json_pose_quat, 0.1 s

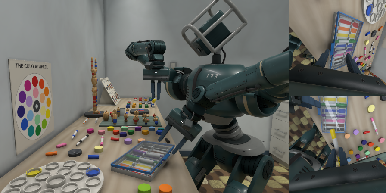R 279 -101 223, 0 -1 -100, 76 -65 1, 11. L 338 77 80, 31 -45 -84, 43 -72 55, 53. Base. Camera 720 593 331, -48 -87 -13, -87 48 1
{"right": {"position": [0.279, -0.101, 0.223], "rotation": [0.005, 0.907, 0.421, -0.004], "gripper": 0.011}, "left": {"position": [0.338, 0.077, 0.080], "rotation": [0.270, 0.923, 0.258, 0.091], "gripper": 0.053}, "base": [0.000, 0.000, 0.000]}

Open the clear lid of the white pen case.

{"right": {"position": [0.279, -0.102, 0.223], "gripper": 0.000}, "left": {"position": [0.336, 0.079, 0.077], "rotation": [0.276, 0.917, 0.275, 0.086]}}
